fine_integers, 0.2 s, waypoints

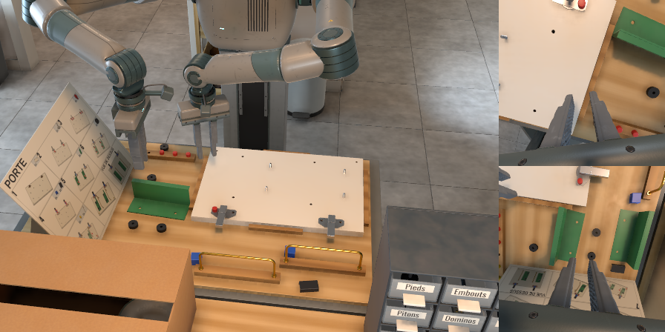R 657 -181 1012, 0 0 -100, 100 0 0, 21. L 471 -60 902, 0 0 -100, 43 -90 0, 27. Base. Camera 1726 241 1935, -76 -11 -65, -14 99 -1
65660,-18119,101204,22204,22214,-63,2076,47079,-5962,90240,-30610,-6900,-59,2719,0,0,0

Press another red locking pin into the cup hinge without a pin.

65641,-18122,101158,22195,22194,-95,2076,42960,-13043,88948,-30440,-7563,-47,2719,-2,0,-1
